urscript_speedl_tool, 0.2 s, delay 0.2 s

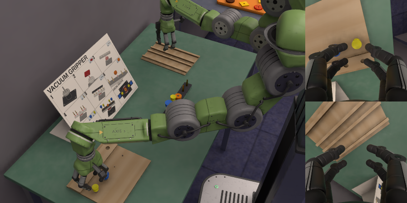R 68 1000 1389, 0 100 0, 38 0 -92, 43, tips 18 -30 146, 18 29 146, -18 30 146, -18 -29 146. L -210 1063 663, 0 100 0, -74 0 -67, 34, tips 19 25 146, 18 -25 146, -18 -25 147, -18 25 147. Base. Camera 1130, 0 71 70, 100 0 0

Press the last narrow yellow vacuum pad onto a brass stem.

speedl(in_tool([0.000, 0.000, 0.000, 0.00, 0.00, 0.00]), a=5) # right
rq_move(169) # right
set_thumb([0.000, 0.000, 0.000]) # right
set_index([0.000, 0.000, 0.000]) # right
set_middle([0.000, 0.000, 0.000]) # right
set_ring([0.000, 0.000, 0.000]) # right
speedl(in_tool([-0.002, -0.004, 0.036, 0.00, 0.00, 0.00]), a=5) # left
rq_move(186) # left
set_thumb([0.000, 0.000, 0.000]) # left
set_index([0.000, 0.000, 0.000]) # left
set_middle([0.000, 0.000, 0.000]) # left
set_ring([0.000, 0.000, 0.000]) # left
set_base([0.000, 0.000, 0.00])
